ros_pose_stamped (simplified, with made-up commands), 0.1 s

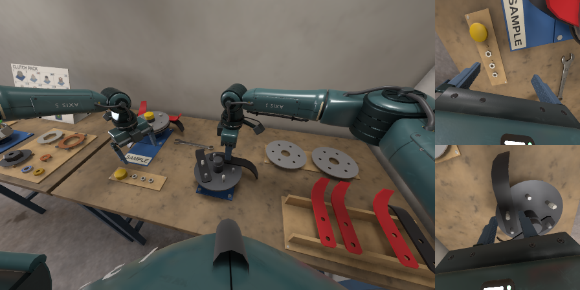R 501 -16 131, 0 1 -100, -98 18 0, 46. L 497 323 115, 0 1 -100, 82 -57 -1, 110. Base. Camera 112 5 528, 73 4 -69, 6 -100 0
right_pose: {position: {x: 0.5010, y: -0.0156, z: 0.1314}, orientation: {x: -0.642, y: 0.767, z: 0.004, w: 0.005}}
right_gripper: {position: 0.0456}
left_pose: {position: {x: 0.4968, y: 0.3226, z: 0.1151}, orientation: {x: -0.887, y: -0.461, z: -0.003, w: 0.005}}
left_gripper: {position: 0.1100}
base: {forward: 0.0000, left: 0.0000, turn_left: 0.000}

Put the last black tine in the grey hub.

right_pose: {position: {x: 0.4967, y: -0.0268, z: 0.1674}, orientation: {x: -0.655, y: 0.756, z: 0.004, w: 0.005}}
left_pose: {position: {x: 0.4967, y: 0.3224, z: 0.1156}, orientation: {x: -0.887, y: -0.461, z: -0.004, w: 0.005}}
base: {forward: 0.0001, left: 0.0000, turn_left: 0.000}
